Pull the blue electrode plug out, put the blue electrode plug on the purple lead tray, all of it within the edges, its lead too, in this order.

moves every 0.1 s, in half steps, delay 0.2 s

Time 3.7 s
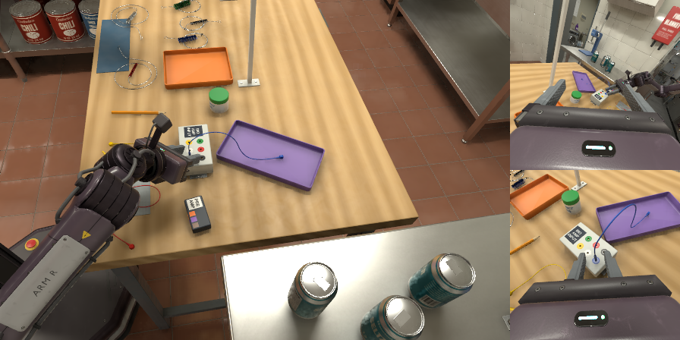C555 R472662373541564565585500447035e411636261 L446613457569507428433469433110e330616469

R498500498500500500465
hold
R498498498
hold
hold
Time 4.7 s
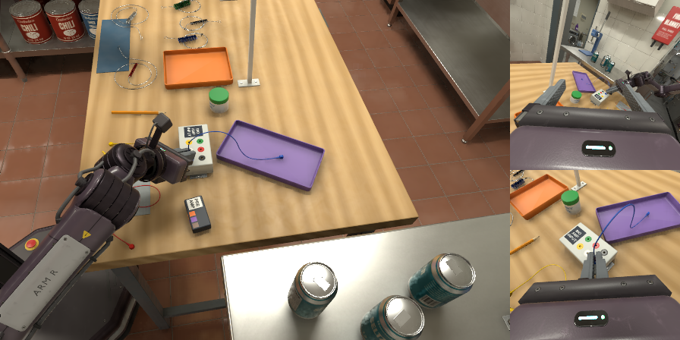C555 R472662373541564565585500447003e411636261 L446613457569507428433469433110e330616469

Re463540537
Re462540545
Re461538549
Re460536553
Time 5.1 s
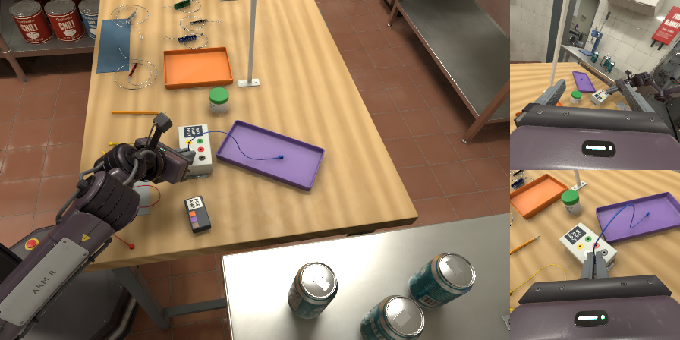C555 R472662373541565565585500447003e403644268 L446613457569507428433469433110e330616469

Re462532555
R498498498e461528557
R498488498e477518548
R498474498e502506531
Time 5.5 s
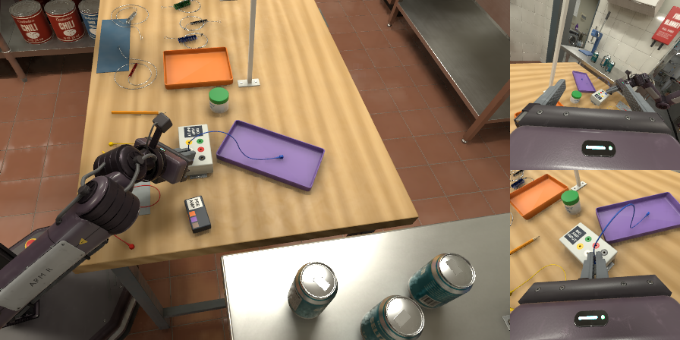C555 R472662373541564565585500447003e394651279 L446613457569507428433469433110e330616469

R503452503502504500500
R509440508502508500500
R522438521500518500500
R535440536500526500500e547492559
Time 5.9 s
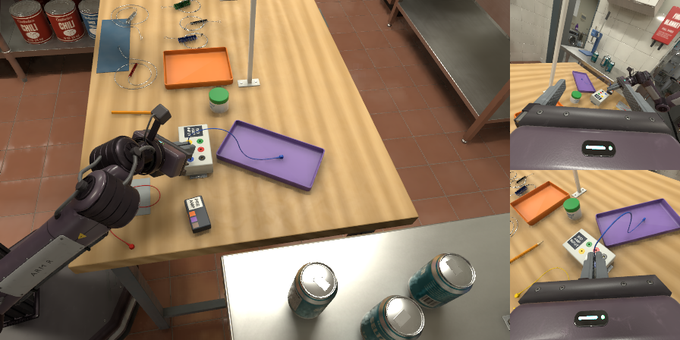C555 R473653374543564564583500444003e397651285 L446613457569507428433469433110e330616469

R542438542500532500500e545488565
R542436542500534500500e551480558
R536426534500532500500e549474560
R528414524500530498500e540472572
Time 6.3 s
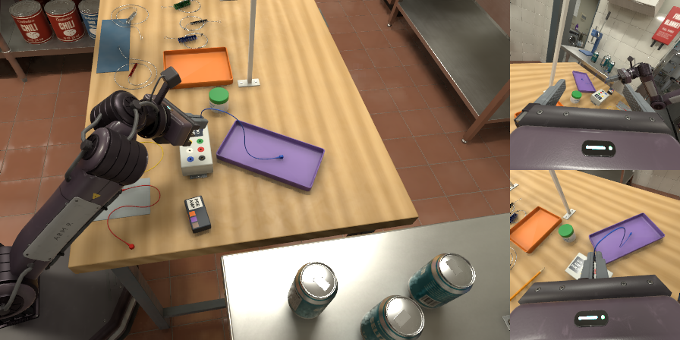C555 R481642382554564554571500430003e405650295 L446613457569507428433469433110e330616469

R517414514500524498500e529470574
R509422508500518500500e520472570
R505432503500512500500
R502442498500508500500
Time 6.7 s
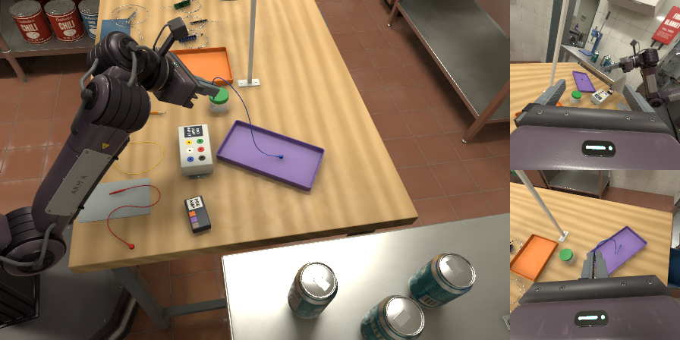C555 R487622388564564542554500416003e413643315 L446613457569507428433469433110e330616469

R499460496
hold
R498496498
hold
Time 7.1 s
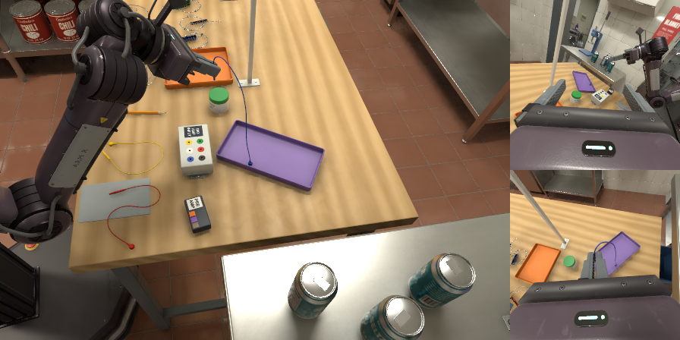C555 R487614388566565539551500414003e413640323 L446613457569507428433469433110e330616469

hold
hold
hold
hold
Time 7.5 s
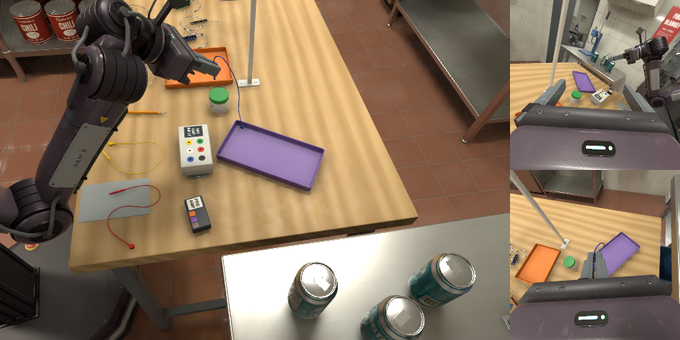C555 R487614388566565539551500414003e413640323 L446613457569507428433469433110e330616469

hold
hold
hold
hold
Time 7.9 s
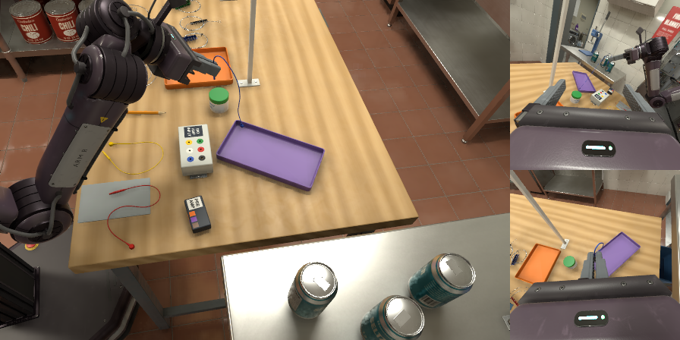C555 R487614388566565539551500414003e413640323 L446613457569507428433469433110e330616469

hold
hold
hold
hold
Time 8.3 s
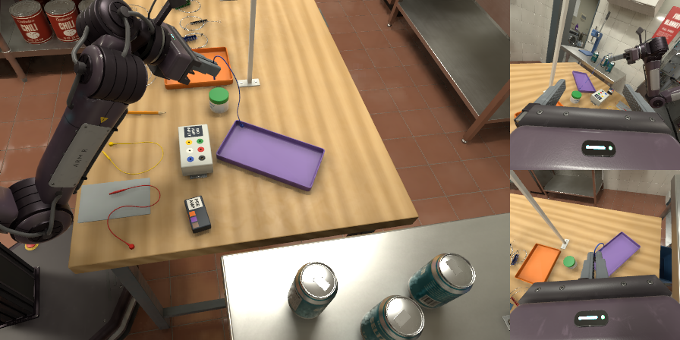C555 R487614388566565539551500414003e413640323 L446613457569507428433469433110e330616469

R528500524
R555502547
R569510533502500502500
R562520505503500505500
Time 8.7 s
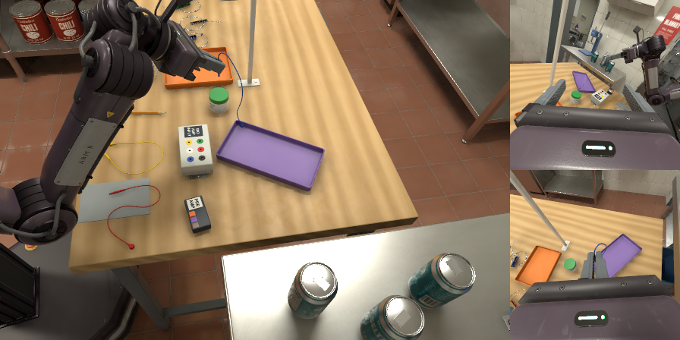C555 R493614393566565539551500414003e421635320 L446613457569507428433469433110e330616469

R553532474503500507500
R545546454502500511500
R536564446499500514500
R531576449497500516500
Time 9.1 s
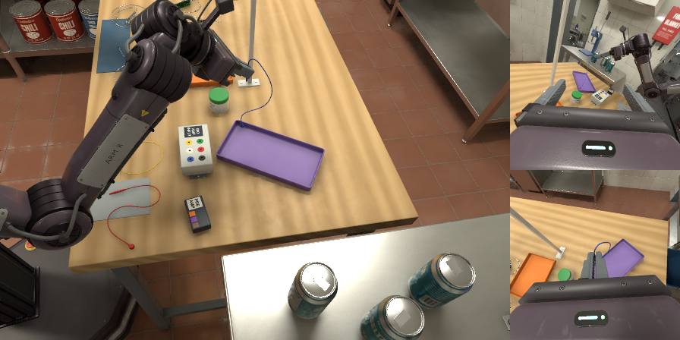C555 R505621392563567539551503414003e426632317 L446613457569507428433469433110e330616469

R530584457492500517500e501504488
R528586465488500520500
R524586474483498521500
R524584483479498522500
